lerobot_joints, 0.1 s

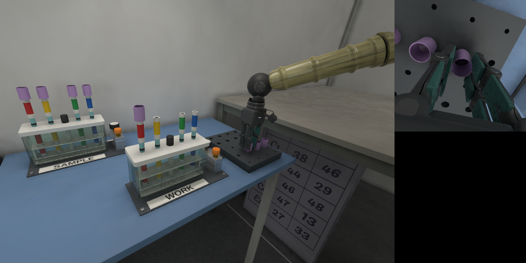R joints 146 46 28 110 -59 -66 36, 681 -336 922, 0 1 -100, -2 100 1, 26. Torso joints 485. Camera 272 218 1244, 74 -53 -40, -56 -83 6
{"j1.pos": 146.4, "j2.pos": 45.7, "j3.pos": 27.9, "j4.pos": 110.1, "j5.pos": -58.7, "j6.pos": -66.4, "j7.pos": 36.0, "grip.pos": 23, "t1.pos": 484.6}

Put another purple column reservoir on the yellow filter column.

{"j1.pos": 147.9, "j2.pos": 45.3, "j3.pos": 29.4, "j4.pos": 109.2, "j5.pos": -56.9, "j6.pos": -69.1, "j7.pos": 35.7, "grip.pos": 0, "t1.pos": 483.9}
